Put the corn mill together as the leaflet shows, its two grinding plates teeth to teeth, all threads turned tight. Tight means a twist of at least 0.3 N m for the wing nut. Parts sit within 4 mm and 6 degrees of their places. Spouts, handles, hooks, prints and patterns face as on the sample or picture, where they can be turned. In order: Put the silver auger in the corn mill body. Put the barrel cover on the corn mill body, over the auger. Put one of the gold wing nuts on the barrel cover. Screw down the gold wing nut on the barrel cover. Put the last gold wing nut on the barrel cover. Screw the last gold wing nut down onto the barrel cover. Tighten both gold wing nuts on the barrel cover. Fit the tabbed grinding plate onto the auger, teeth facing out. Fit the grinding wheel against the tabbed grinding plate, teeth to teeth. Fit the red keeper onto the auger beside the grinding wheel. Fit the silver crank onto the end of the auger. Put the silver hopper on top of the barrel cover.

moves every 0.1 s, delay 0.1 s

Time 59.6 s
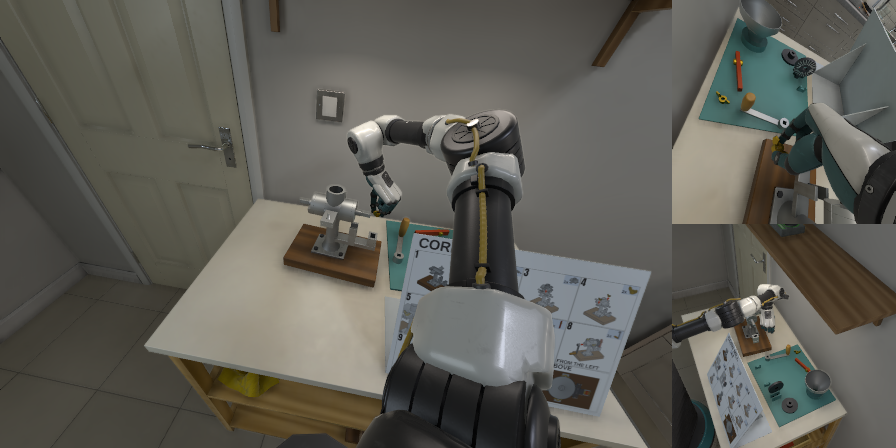C538 R543602397490599511587514452006t516529625i517556625m506545563r490543556l478542551e558530334 E448534

hold
B498498496
B491494485
B481488470
B473484459
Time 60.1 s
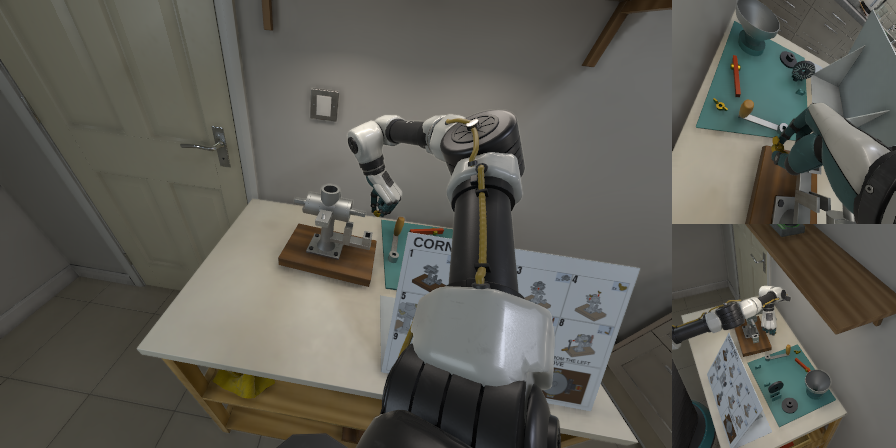C538 R545602396491599511587513452006t516529625i517556625m506545563r490543556l478542551e561530334 E448534

B471482454
R502498497 B473483457
B479487467
Rt503513496i501490496 B488492481
hold
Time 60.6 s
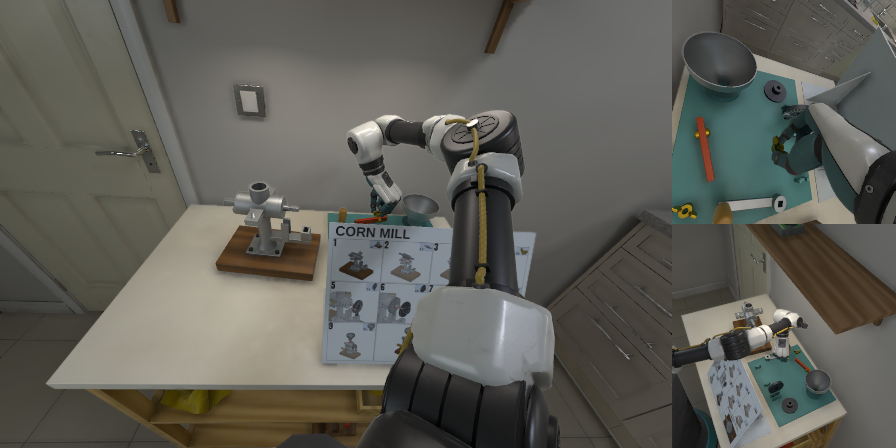C538 R542602396489599511587515452006t516529625i517556625m506545563r490543556l478542551e555530334 E448534

hold
hold
hold
Rt501511497i502488496
hold
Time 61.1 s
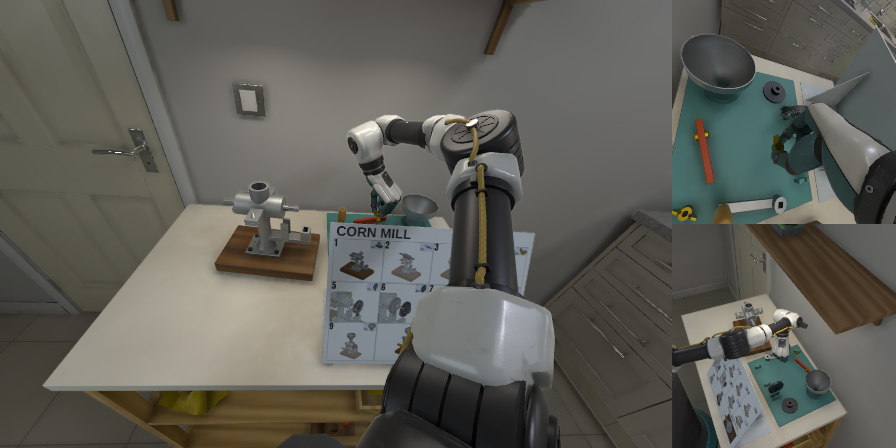C538 R544602397490599511587514452006t517530624i516557625m506545563r490543556l478542551e558530334 E448534

hold
hold
R497497496500503500500
R493496493500506501500
R488493489500511501500
